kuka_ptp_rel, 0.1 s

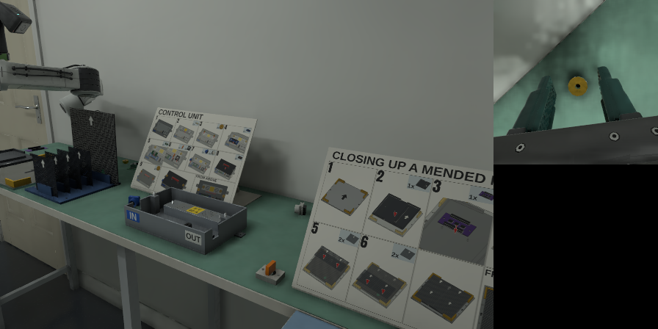R joints -12 85 -104 81 -118 79 102, 736 418 39, 42 -2 -91, -4 -100 1, 51. Torso joints 445. Base. Camera 579 -1300 452, 45 85 -29, 89 -46 1

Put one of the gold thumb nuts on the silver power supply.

PTP_REL {A1 -0.13, A2 -0.38, A3 -0.21, A4 -0.32, A5 -0.30, A6 -0.29, A7 0.05}
